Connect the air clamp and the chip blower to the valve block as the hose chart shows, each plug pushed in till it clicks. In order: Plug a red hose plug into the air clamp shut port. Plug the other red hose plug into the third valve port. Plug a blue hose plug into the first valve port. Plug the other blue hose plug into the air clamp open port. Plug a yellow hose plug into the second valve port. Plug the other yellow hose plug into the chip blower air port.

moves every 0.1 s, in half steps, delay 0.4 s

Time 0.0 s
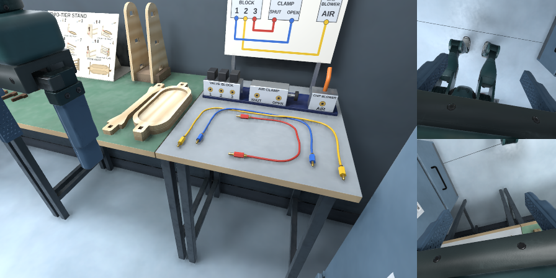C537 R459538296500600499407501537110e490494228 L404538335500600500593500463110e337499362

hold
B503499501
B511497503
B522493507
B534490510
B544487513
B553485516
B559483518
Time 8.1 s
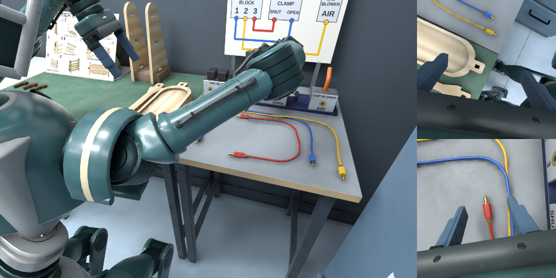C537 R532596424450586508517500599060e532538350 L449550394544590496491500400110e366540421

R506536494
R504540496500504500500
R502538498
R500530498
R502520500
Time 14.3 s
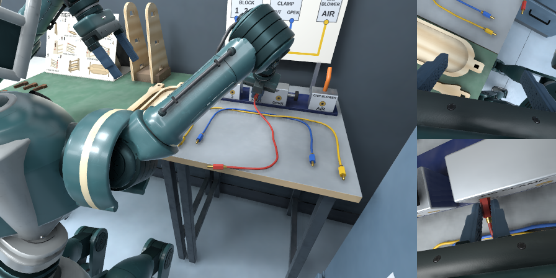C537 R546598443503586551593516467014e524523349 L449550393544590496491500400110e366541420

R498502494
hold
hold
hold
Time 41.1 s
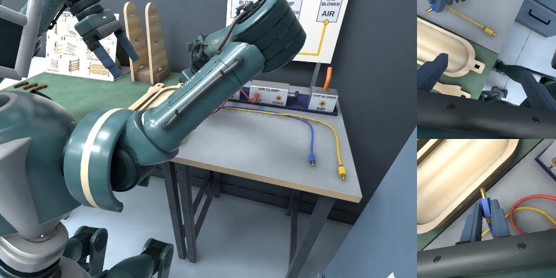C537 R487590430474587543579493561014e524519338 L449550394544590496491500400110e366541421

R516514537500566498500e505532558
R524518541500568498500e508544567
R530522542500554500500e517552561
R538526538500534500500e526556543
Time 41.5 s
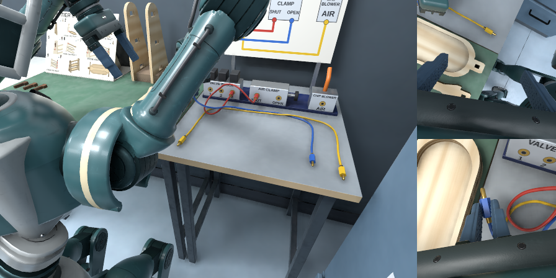C537 R488591438500587550599492514014e512510347 L449550394544590496491500400110e366540421

R539524526e529548524
R529516516500504500500e524534507
R516506507e514518501
R506502502e506508500
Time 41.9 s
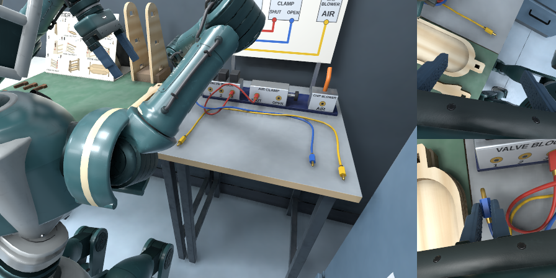C537 R493595447521586546596490474014e513518359 L449550394544590496492500400110e366540421

R502500500
hold
hold
hold
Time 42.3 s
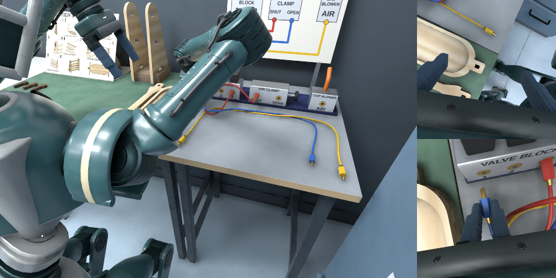C537 R498598450523586545595490470014e518526362 L449550394544590496491500400110e366541421

R506498506502504500500
R511498515e504512506
R513498519502504498500e507518510
R511500517502504498500e505518510
R507500514
R505500514
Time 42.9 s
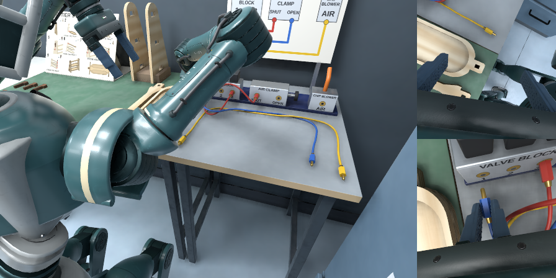C537 R499598451524586545594490469014e518526362 L449550394544590496491500400110e366540421

R505498516
R505500514
R505500514
R507500518
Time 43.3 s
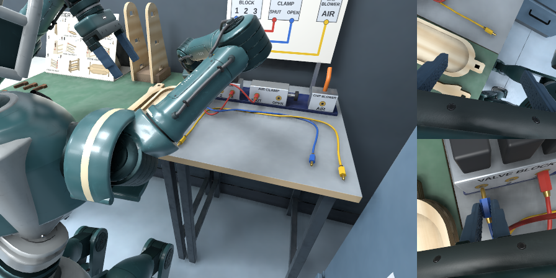C537 R501598454525585545594490467014e519529364 L449550394544590496492500400110e366541421

R507500518502500500500
R507498520
R509498525
R511498527
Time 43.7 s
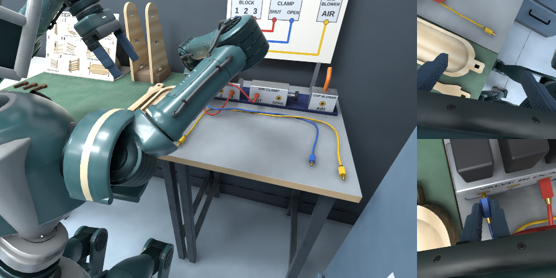C537 R502598456525586545594490467014e518529366 L449550394544590496491500400110e366541420

R509498521
hold
R505498514
R504500508
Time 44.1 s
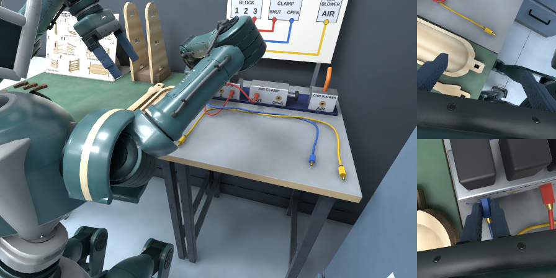C537 R502598458525587544594490467014e517530368 L449550394544590496491500400110e366541420

R500500500
R498502494
R496502494
R496500494
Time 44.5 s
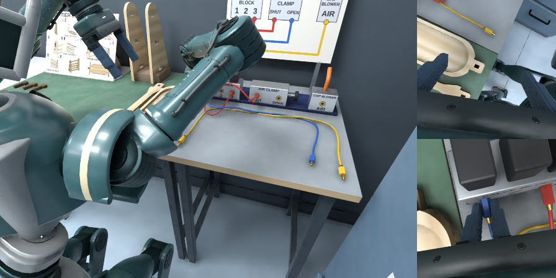C537 R502598458525587544594490467014e517530368 L449550394544590496491500400110e366541420

hold
hold
R498500496498500500516
R498500498
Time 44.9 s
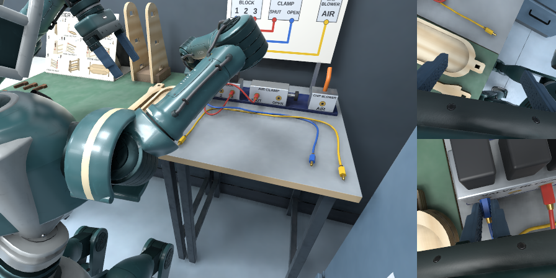C537 R502598458525585546594490467014e518529367 L449550394544590496492500400110e366541421

hold
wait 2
R502500500
hold
hold
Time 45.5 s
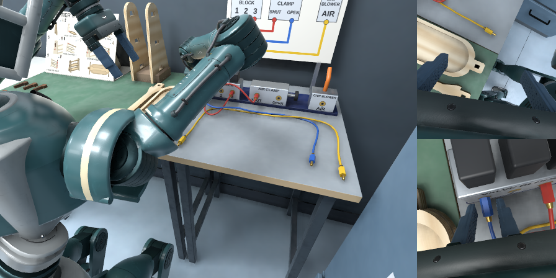C537 R502598458525585546594490467030e517529367 L449550394544590496491500400110e366541420

hold
R498484496
R497464488
R500436468e514480463
R507420446500502500529e523476441
R520424427500510500500e526478429
R533442416500524502500
